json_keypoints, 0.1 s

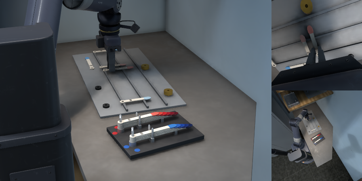R 428 -327 808, 0 0 -100, -100 3 0, 11. Base. Camera -954 25 1402, 86 -27 -43, -31 -95 -1
{"arm": {"points": [427.9, -326.9, 928.3, 443.4, -327.5, 808.3, 412.5, -326.6, 808.3]}, "base": [0.0, 0.0, 0.000]}

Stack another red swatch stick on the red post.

{"arm": {"points": [425.4, -326.0, 940.8, 435.5, -326.3, 820.8, 415.5, -325.8, 820.8]}, "base": [0.1, 0.0, 0.000]}
